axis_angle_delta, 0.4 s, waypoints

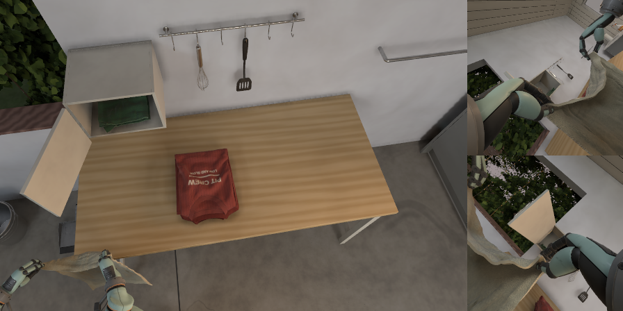R 434 -48 1140, 64 18 -74, 72 20 67, 0, tips 13 35 103, 19 46 105, 7 45 105. L 434 187 1140, 53 -47 -71, -54 47 -70, 0, tips 14 -37 103, 19 -45 105, 3 -45 105. Base. Camera 151 -459 2335, 46 -7 -89, -15 -99 0

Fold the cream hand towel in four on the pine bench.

right position: 1.1 -2.2 5.5; rotation: -0.08 0.24 0.97 4.8; thumb: 0.5 3.1 -1.9; index: -0.4 -2.4 -1.3; middle: -0.3 -1.1 -0.6
left position: 1.0 -1.8 5.4; rotation: 0.17 0.35 0.92 5.1; thumb: 0.1 -1.3 -0.6; index: -0.2 1.2 -0.5; middle: 0.1 0.5 -0.3
base: 0.0 0.0 0.0
